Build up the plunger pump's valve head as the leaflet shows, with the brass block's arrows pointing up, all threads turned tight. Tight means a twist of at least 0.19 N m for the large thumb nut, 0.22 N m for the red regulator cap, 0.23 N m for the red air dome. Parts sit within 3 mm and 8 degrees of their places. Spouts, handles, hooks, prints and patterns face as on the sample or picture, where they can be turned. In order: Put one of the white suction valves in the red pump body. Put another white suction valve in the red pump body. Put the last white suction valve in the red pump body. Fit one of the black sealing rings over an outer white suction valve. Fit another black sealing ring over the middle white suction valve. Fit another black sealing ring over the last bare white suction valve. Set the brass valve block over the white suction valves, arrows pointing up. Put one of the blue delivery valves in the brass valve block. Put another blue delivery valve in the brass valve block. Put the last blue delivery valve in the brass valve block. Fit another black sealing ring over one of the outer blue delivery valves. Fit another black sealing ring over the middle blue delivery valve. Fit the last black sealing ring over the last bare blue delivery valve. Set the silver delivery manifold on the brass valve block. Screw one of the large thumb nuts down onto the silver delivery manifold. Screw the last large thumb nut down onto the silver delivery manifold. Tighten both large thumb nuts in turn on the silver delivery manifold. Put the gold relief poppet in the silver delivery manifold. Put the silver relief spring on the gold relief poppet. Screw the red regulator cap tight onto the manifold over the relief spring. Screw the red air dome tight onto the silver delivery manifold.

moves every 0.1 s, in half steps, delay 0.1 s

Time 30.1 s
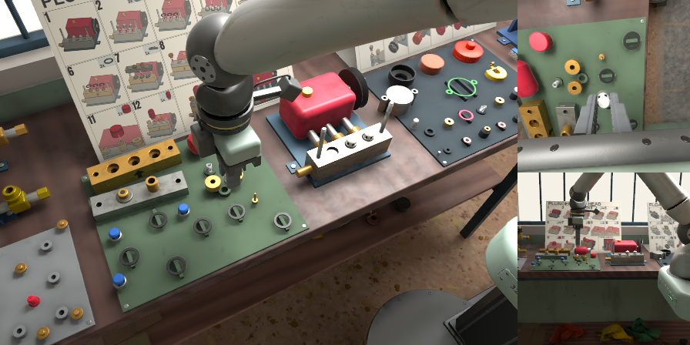C554 R492632344500600500544500410016e560525306

R577458544
R579458543
R579458543
R579458543
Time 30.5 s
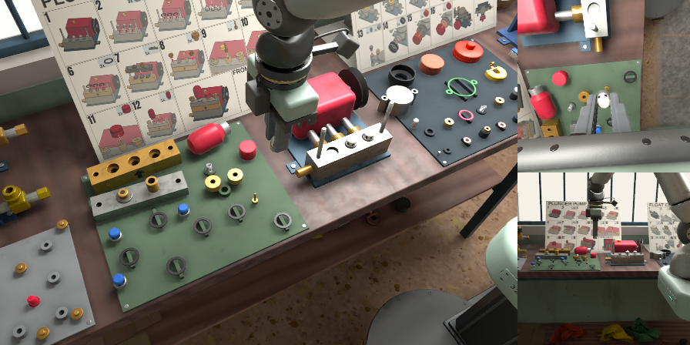C554 R512621355500600500544500410016e578513312

R578458545
R575466543
R562508533
R544556524
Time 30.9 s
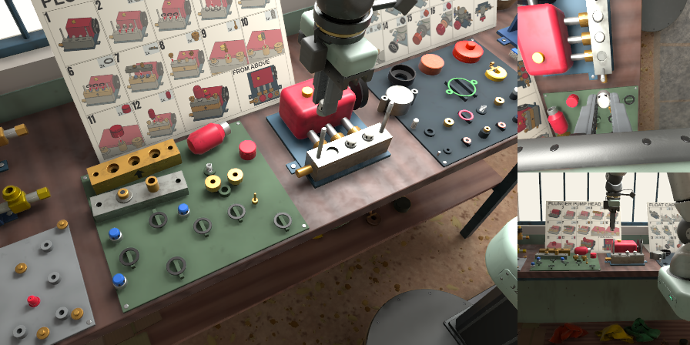C554 R529613364499600500544500410016e589508315

R522582514
R510588507e442524507
R505580502
R503566501
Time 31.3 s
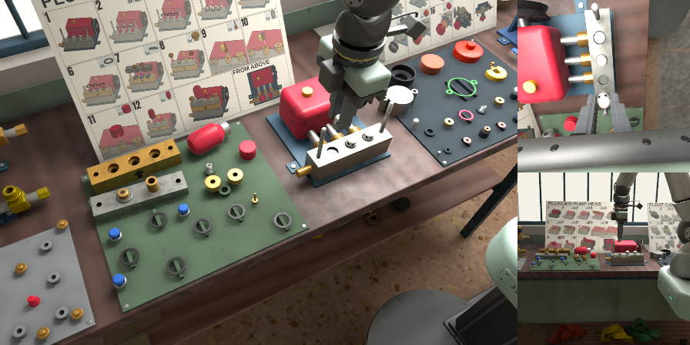C554 R534631367500600500544500410016e578513317

R501544502
R500528500
R500512500
R500504500
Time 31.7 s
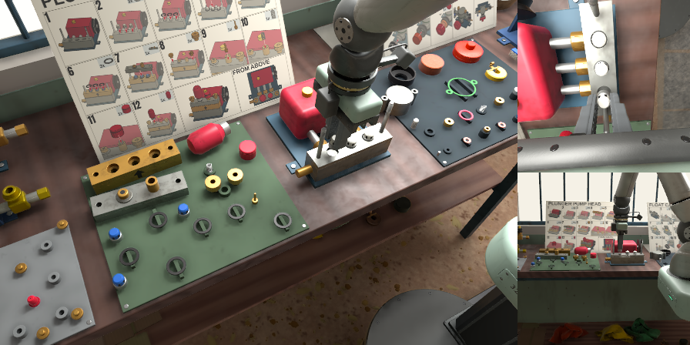C554 R535640367500600500544500410016e574516319

R499500498
hold
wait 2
R500500500
R500504500
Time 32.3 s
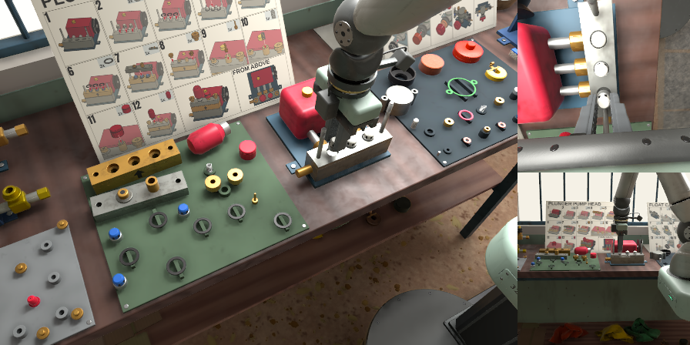C554 R534640367500600500544500410016e574516319

R500508500
R500510500
R500510500
R500510500
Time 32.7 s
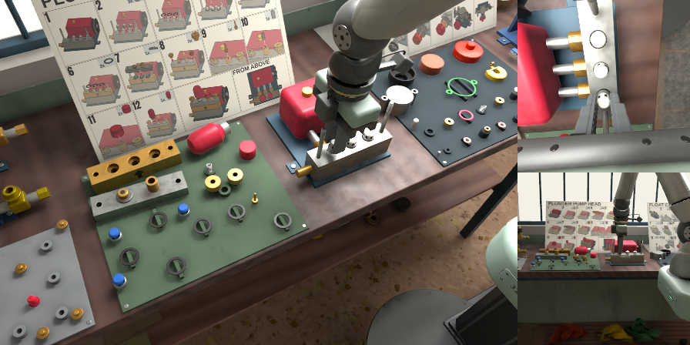C554 R534642367500600500544500410016e573516319

R500512500
R500512500
R500508500
hold
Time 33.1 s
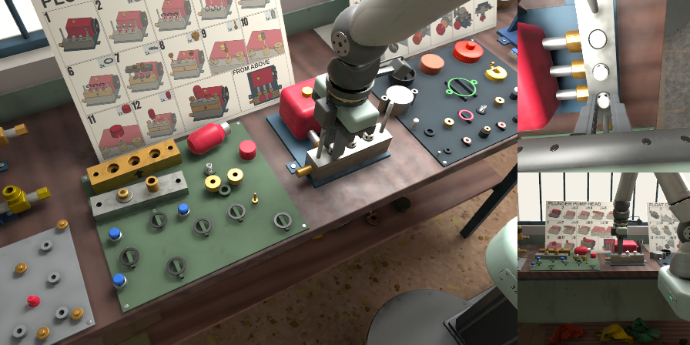C554 R534645367500600500544500410016e571517320

hold
R500502500500500500523
hold
hold
hold
